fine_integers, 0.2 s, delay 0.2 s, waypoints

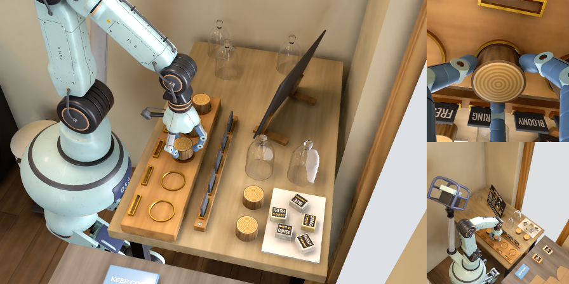R 241 -18 69, 0 0 -100, 34 94 0, 50, tips 0 -32 146, 29 17 146, -29 17 146. Base. Camera 524 -864 1013, -16 67 -72, 97 23 0
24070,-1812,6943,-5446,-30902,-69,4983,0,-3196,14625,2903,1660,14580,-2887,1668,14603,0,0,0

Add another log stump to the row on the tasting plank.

24071,-1812,6342,-5451,-30903,2,3553,0,-2008,14251,1372,801,14033,-1352,806,14049,-48,-27,0
